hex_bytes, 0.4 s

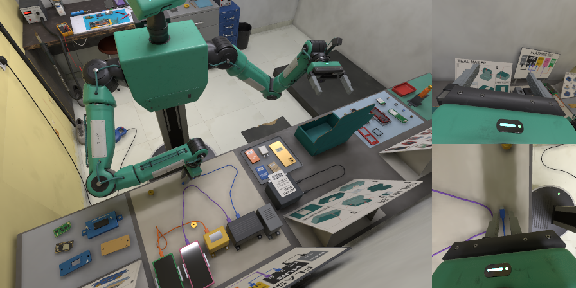R -126 963 477, -32 93 -18, -54 -2 84, 23. L 427 542 616, 14 13 -98, -99 -7 -15, 110. Base. Camera 1816, 2 82 57, 100 -2 0

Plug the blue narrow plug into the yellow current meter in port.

7F37DA87B7F96B18B0CAF800800800800800800000800800800
